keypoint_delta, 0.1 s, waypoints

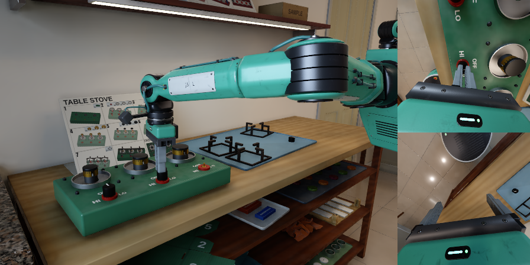R 776 86 1220, 0 100 0, -100 0 -8, 110. L -100 275 717, -1 100 0, -41 -1 91, 7. Base. Camera 381, 0 24 97, 100 0 0

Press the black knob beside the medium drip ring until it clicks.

R500500500 L497502501500500502504500494 B500500500
